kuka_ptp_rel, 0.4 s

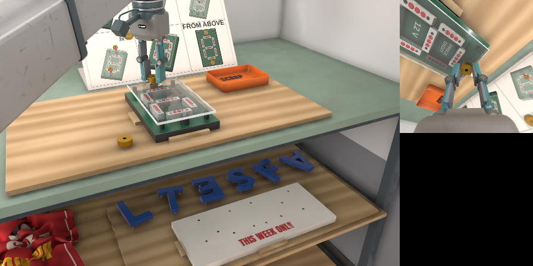R joints -51 99 206 206 0 -99 -167, 586 674 69, 0 0 -100, -62 78 0, 25. Torso joints 523. Base. Camera 359 -74 347, 36 80 -48, 91 -42 -1

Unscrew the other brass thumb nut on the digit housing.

PTP_REL {A1 -0.03, A2 0.00, A3 0.1, A4 0.0, A5 -0.05, A6 -0.03, A7 24.94}
GRIP(37.3)
